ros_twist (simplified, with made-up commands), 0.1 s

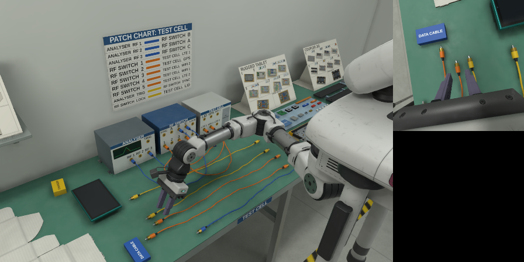R 612 346 860, 0 43 -90, 100 1 0, 31. Base. Camera -65 755 1666, 66 -54 -52, -62 -78 2

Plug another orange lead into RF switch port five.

twist: {linear: {x: -0.002, y: 0.022, z: -0.041}, angular: {x: 0.00, y: 0.00, z: 0.00}}
gripper: {position: 0.031}
cmd_vel: {linear: {x: 0.000, y: 0.000}, angular: {z: 0.00}}
